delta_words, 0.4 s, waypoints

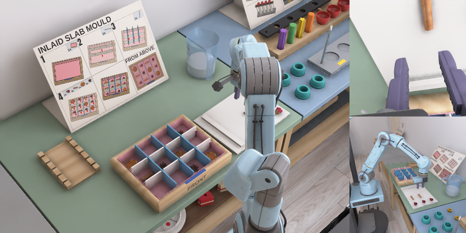R 215 1156 1237, 0 100 0, 68 0 -73, 32. Base. Camera 2014, 0 71 70, 100 0 0

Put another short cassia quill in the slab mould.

R right 35 down 43 away 6 cw 1 close 7 B500500500
